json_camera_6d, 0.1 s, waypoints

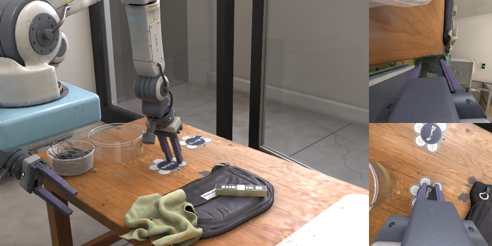R -27 92 1282, 20 72 66, 89 14 -43, 20. L -264 180 1106, 80 51 -31, 30 -80 -52, 50. Camera 1018, -2 -93 -36
{"right": {"position": [-0.027, 0.092, 1.282], "rotation": [0.405, -0.675, 0.617, 0.892, 0.142, -0.430], "gripper": 0.020}, "left": {"position": [-0.264, 0.180, 1.106], "rotation": [0.514, -0.325, 0.794, 0.302, -0.798, -0.522], "gripper": 0.050}}

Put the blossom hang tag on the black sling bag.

{"right": {"position": [-0.070, 0.108, 1.247], "rotation": [0.364, -0.664, 0.653, 0.915, 0.124, -0.384], "gripper": 0.020}, "left": {"position": [-0.263, 0.180, 1.106], "rotation": [0.521, -0.326, 0.789, 0.301, -0.795, -0.527], "gripper": 0.050}}
